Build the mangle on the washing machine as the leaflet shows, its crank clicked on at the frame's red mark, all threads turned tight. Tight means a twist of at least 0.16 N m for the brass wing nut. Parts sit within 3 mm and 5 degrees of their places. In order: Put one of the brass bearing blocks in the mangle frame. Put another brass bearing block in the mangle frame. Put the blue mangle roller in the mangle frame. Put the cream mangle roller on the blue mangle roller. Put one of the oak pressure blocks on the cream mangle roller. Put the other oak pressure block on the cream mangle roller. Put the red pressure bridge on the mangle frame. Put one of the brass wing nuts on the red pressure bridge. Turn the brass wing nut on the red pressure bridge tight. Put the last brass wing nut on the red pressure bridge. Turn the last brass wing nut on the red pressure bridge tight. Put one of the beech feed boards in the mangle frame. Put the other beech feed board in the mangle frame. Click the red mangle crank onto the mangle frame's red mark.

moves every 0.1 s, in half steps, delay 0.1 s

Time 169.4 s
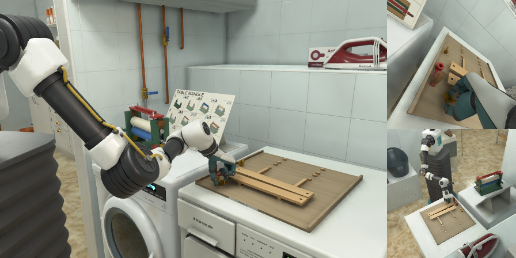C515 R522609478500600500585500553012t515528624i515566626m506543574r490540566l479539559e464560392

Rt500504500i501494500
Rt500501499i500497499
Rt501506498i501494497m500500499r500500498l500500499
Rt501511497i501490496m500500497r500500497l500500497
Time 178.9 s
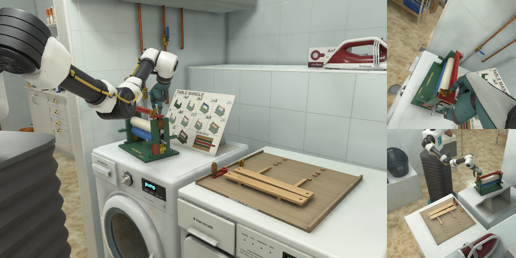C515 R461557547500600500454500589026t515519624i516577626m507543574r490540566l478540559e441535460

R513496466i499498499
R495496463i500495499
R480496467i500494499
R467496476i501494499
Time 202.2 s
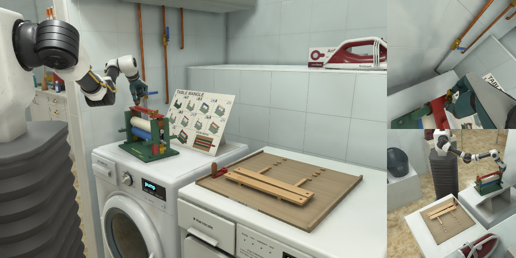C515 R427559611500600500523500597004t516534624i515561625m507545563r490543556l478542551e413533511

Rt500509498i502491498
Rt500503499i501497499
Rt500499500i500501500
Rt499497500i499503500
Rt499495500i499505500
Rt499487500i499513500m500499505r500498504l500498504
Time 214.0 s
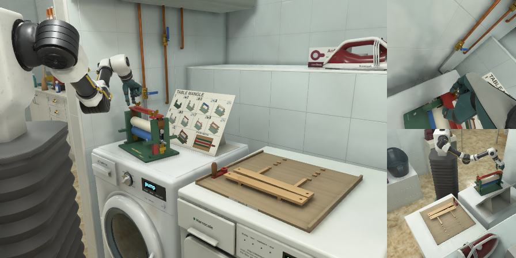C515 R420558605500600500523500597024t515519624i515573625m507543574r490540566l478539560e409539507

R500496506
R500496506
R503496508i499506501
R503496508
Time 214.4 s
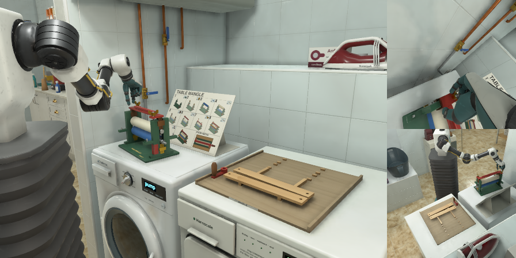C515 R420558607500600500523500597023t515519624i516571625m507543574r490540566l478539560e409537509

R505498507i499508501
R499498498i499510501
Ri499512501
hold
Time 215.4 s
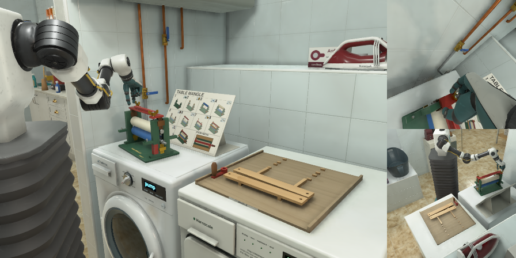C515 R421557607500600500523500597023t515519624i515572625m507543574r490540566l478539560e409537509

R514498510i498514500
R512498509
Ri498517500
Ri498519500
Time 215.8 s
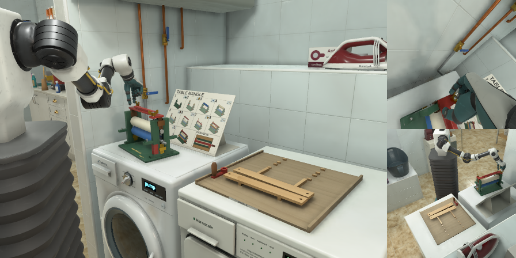C515 R421557608500600500522500597022t515519624i516568625m507543574r490540566l478539560e410535510

Ri497521500
Ri497522501
Ri497523500
Ri497523500
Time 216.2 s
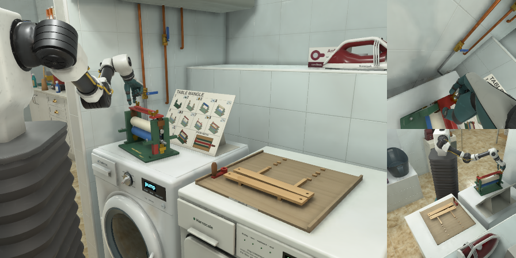C515 R421557608500600500522500597022t515519624i516570625m507543574r490540566l478539560e410535510

Ri497523500
R508496504i496524500
R499494496i496525499
R490490491i496525499
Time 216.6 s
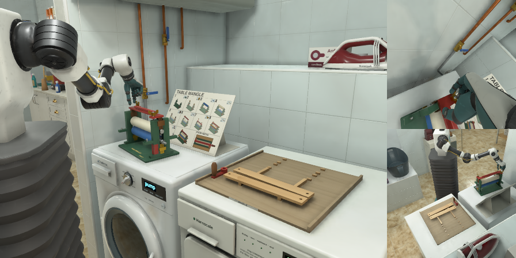C515 R421557608500600500522500597024t515519624i515572626m507543574r490540566l478539560e410535510

R491470493
R497446497
R499428496i501495500
R495426493i503483501
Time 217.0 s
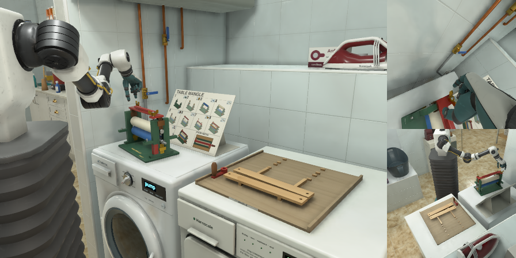C515 R420552607500600500523500597035t515519624i512595624m507543574r490540566l478539560e409535510

R495448493i503482501
R496480495i501488500
hold
Ri500498500
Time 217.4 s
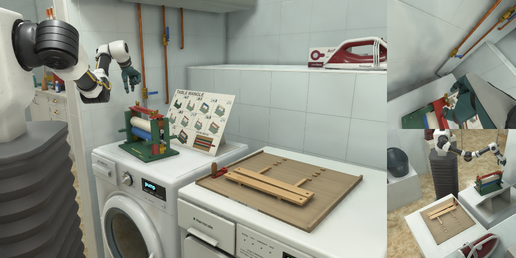C515 R420542607500600500523500597025t515519624i515575625m507543574r490540566l478539560e408531512

hold
hold
B499499497
B497497487
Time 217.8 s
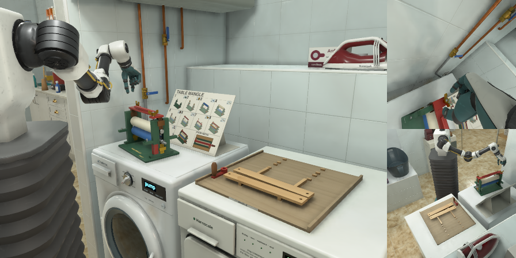C515 R420543607500600500523500597025t515519624i515575625m507543574r490540566l478539560e408531512

B494493472
B490490458
B487487446
B485485438
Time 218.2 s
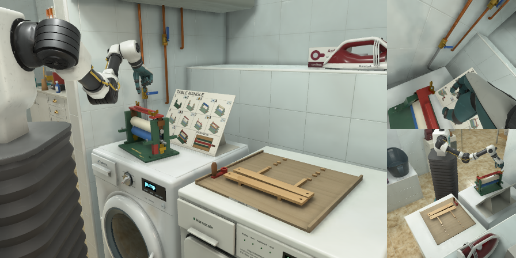C515 R436543601501600500530500595025t515519624i515575626m507543574r490540566l478539560e418531507

B484483430
B483483428
B483483428
B484484433
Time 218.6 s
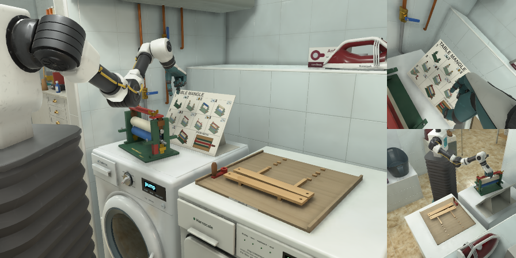C515 R478543576500600500549500587025t515519624i515575626m507543574r490540566l478539560e440531489

B486485438
B488487447
B490490459
B494494473
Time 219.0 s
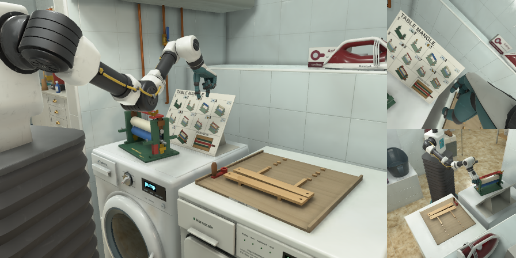C515 R510543548500600500565500576025t515519624i515575626m507543574r490540566l478539560e456531469

B498497488
hold
hold
hold
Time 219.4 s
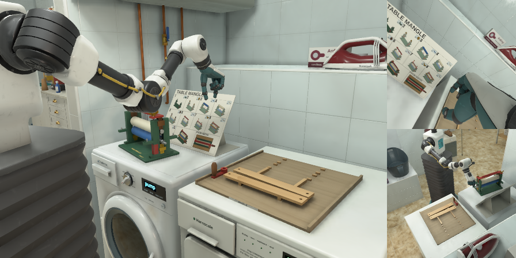C515 R517543540500600500568500573025t515519624i515575626m507543574r490540566l478539560e460530463

hold
hold
hold
hold
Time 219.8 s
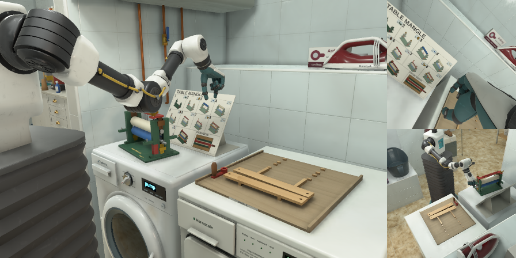C515 R517543539500600500568500573025t515519624i515575626m507543574r490540566l478539560e460531463

R496496502
hold
hold
R520520467499500502500t500496500i500504500
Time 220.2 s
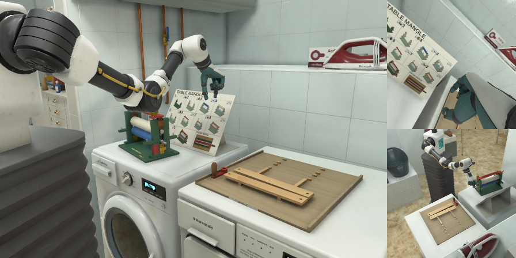C515 R517543540500600500568500573025t515519624i515575626m507543574r490540566l478539560e460530463

R545544438
R558556423497502503500
R557552425
R555554426497502503500
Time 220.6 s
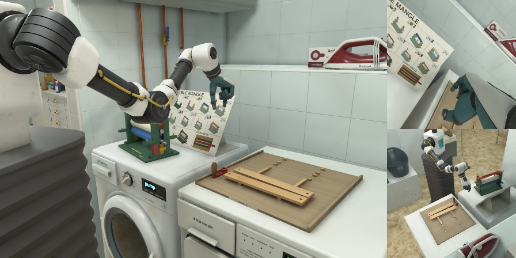C515 R527552527499600499569502572030t515516624i515578625m507543574r490540566l478539560e466537455

R551554428
R552552426496502502500
R554552428
R554552428497502503500
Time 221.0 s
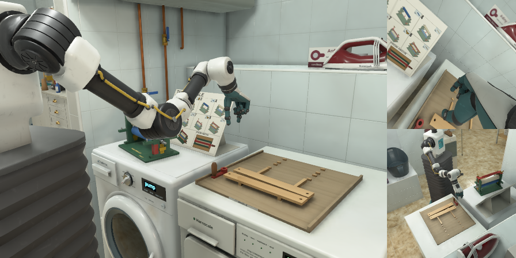C515 R539564512497600497570505572030t515516624i515578625m507543574r490540566l478539560e475545441

R555554426
R554554428499500502500
R554554428497500500500
R554552428496502502500
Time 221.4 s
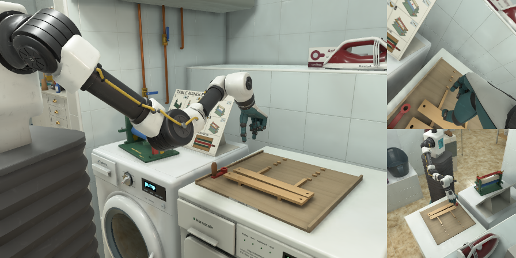C515 R550575498495600495570507571030t515516624i515578625m507543574r490540566l478539560e483547427

R554552428497502503500
R554552428499502502500
R549548431499502502500
R529528457
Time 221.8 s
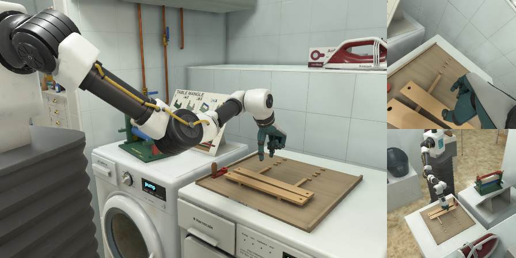C515 R563589481493600493571510570030t515516624i515578625m507543574r490540566l478539560e489546416

hold
hold
R494494500498500499500
hold
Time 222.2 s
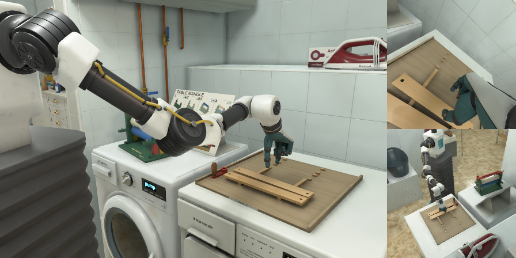C515 R566592477493599493571510570030t515515624i515578625m507543574r490540566l478539560e490545413

R492496503501500498500
R465498520508500491500
R433500538516500485500
R417502545518500482500
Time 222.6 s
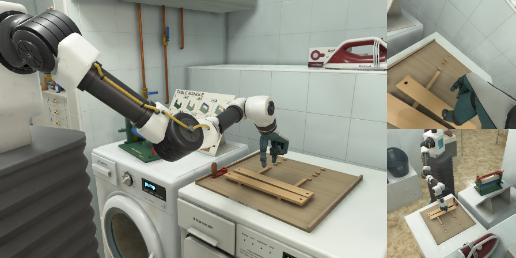C515 R562592481497600496571505570030t515515624i515578625m507543574r490540566l478539560e488548411

R416502546518500482500
R416504549518500482500
R419504549518500482500
R420504547518500482500
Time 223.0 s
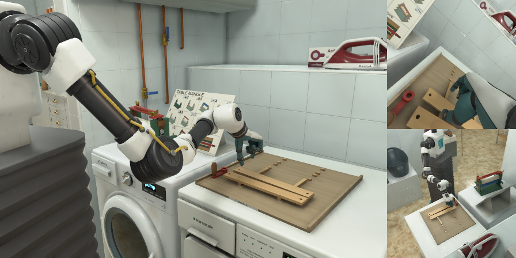C515 R545593491511599510571485569030t515515624i515578625m507543574r490540566l478539560e476559406

R425508544518500482500
R444522531513500488500
R471536515507500495500
R490544505
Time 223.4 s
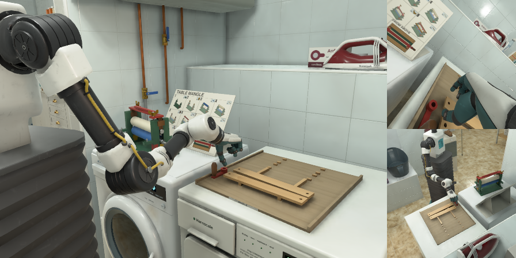C515 R532597500522595521568470567030t515515624i515578625m507543574r490540566l478539560e461568407

R498542499501500498500
R505524491
R512506486
R516496482
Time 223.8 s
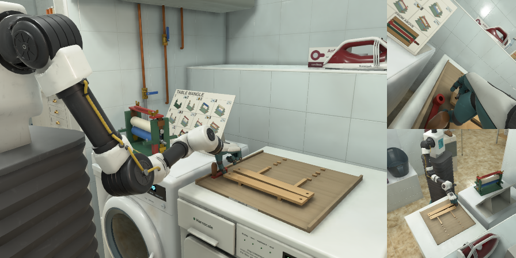C515 R532604499523595522568469566030t515515624i515578625m507543574r490540566l478539560e459569407

R516496482
R516496482
R516496485
R515496497
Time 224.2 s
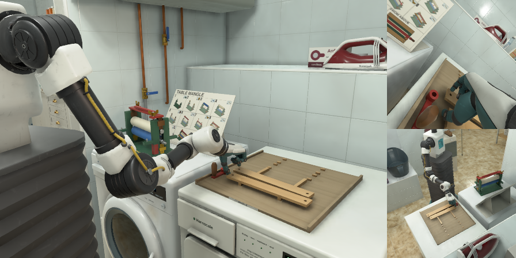C515 R536605495522595522568469566030t515515624i515578625m507543574r490540566l478539560e462568404

R518496513
R519496521
R519496521
R519496521
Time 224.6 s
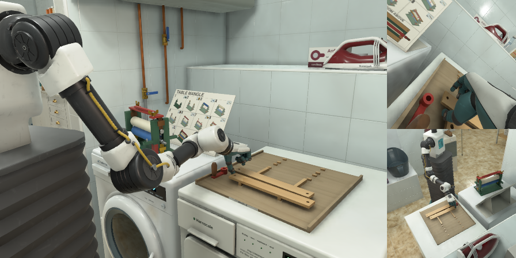C515 R540604498522595522568469566030t515515624i515578625m507543574r490540566l478539560e464567407

R519496521
R519496521
R518496518
R518494518
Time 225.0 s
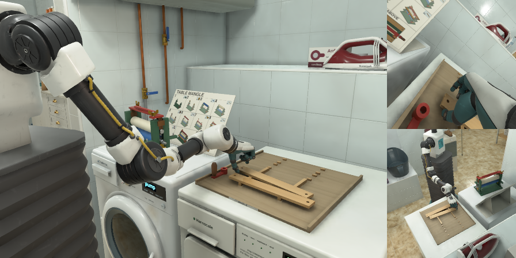C515 R545605503522595522568469566031t515515624i515578625m507543574r490540566l478539560e466564413

R517492517
R503474505
R492456488499500502500
R498450459495500506500
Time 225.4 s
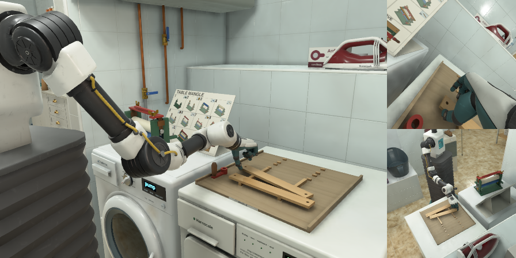C515 R547602505522595521568469566031t515515624i515578625m507543574r490540566l478539560e468562418

R508456436489500509500
R513470417487500512500
R517482409487500515500
R518486405486500517500
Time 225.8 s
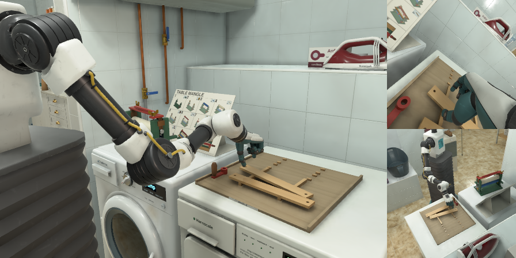C515 R549594490515598514570479568031t515515624i515578625m507543574r490540566l478539560e475561406

R518484405483500517500
R517486406483500517500
R516486414484500515500
R509490447
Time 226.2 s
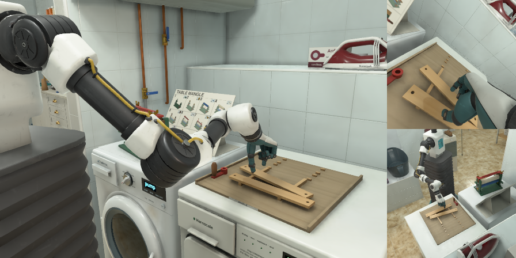C515 R553592469503600503572496570031t515515624i515578625m507543574r490540566l478539560e486551388

R501494480497500503500
hold
hold
hold
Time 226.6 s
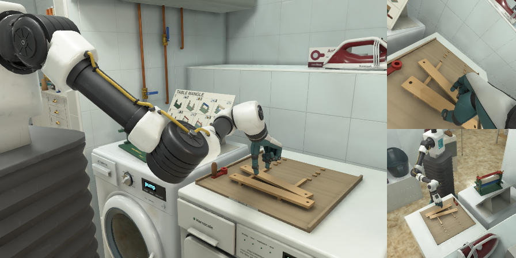C515 R554592465500600500572500570031t515515624i515578625m507543574r490540566l478539560e490546381

hold
R500498500
hold
R499498502
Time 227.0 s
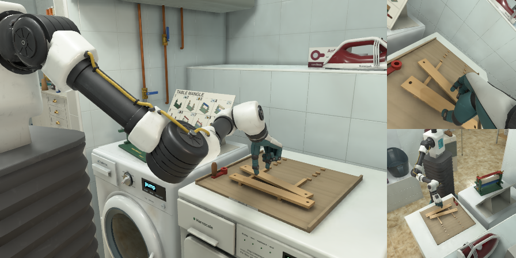C515 R554592465500600500572500570031t515515624i515578625m507543574r490540566l478539560e490546381

hold
hold
hold
R526496522496512505500
R552496544492524509500
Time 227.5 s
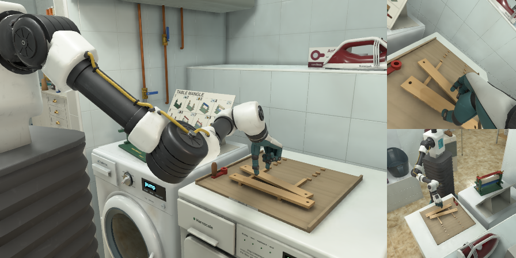C515 R554592465500600500572500570031t515515624i515578625m507543574r490540566l478539560e490546382

R557496559491526511500
R553498555491524508500
R533496539493516505500
hold
